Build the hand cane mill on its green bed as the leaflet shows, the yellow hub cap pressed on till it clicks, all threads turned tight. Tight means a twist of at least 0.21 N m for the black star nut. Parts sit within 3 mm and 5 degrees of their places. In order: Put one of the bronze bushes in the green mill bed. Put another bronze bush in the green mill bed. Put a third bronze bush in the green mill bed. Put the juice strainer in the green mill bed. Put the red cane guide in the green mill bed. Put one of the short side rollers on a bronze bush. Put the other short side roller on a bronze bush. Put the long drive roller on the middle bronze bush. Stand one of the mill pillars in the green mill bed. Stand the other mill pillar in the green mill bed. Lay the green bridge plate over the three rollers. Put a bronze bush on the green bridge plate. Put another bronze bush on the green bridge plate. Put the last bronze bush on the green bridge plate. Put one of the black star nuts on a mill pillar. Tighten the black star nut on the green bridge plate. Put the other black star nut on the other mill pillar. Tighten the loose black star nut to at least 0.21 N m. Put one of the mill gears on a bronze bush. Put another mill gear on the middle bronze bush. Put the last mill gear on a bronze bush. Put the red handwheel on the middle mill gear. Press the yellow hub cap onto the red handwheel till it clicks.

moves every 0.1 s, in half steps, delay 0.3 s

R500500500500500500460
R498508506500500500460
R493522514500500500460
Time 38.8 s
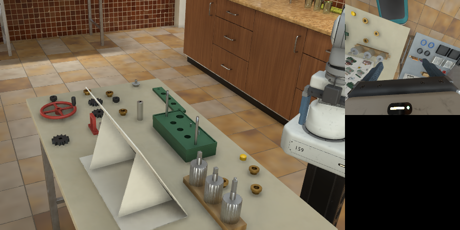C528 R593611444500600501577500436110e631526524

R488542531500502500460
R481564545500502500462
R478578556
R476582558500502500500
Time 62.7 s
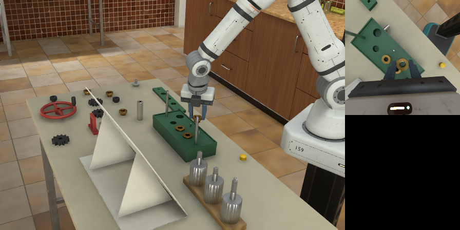C528 R527666562508597525597498477034e586539544

R445536548
R466532528
R485518513
hold
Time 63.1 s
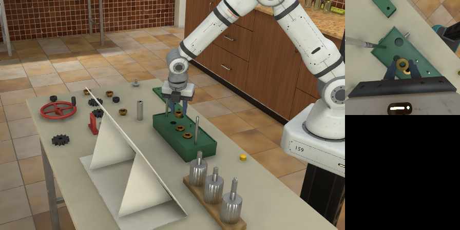C528 R511671576508597524597498476034e575549551

hold
R500500498
hold
hold
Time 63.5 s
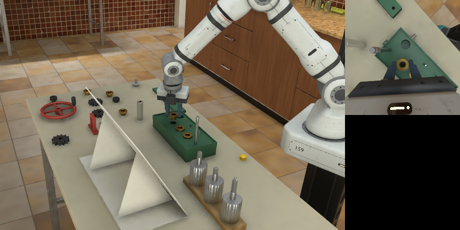C528 R508674579507597525597499477034e570553554

R500492500504500500500
R500486500508500497500
R500488500510500497500
R500496500510500497500
R502502500510500497500
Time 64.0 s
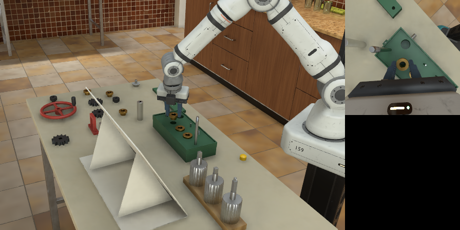C528 R508674579507596527597499477034e570553553

R502506500510498497500
R500504500
R500500500504500500500
hold
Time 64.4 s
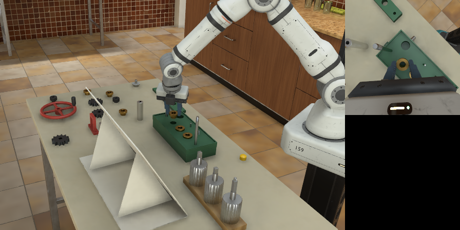C528 R508673579509594533597499477034e570553551

R500500500
R500502500
R500510502
R502516502
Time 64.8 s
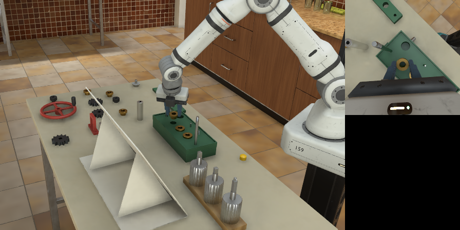C528 R508673579510593536597499477034e569554550

R502518502
R502514500
R500510500
R498508500
